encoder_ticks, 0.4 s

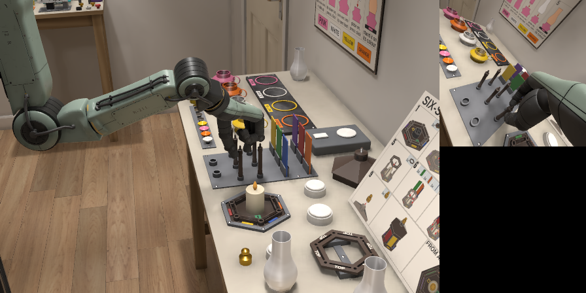R joints 25 -3 114 23 -78 -34, 528 -103 942, 7 1 -100, 98 19 7, 7, tips 20 38 149, 21 75 150, 8 52 89, -13 48 79. Torso joints 767. Base. Camera 20 -1108 1556, 36 80 -47, 90 -43 -3
2332,2016,3349,2309,1166,1659,7,20,38,149,21,75,150,8,52,89,-13,48,79,767,0,0,2048

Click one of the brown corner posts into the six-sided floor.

2333,2015,3351,2309,1166,1659,0,20,45,149,22,70,150,8,53,89,-13,48,79,767,0,0,2048
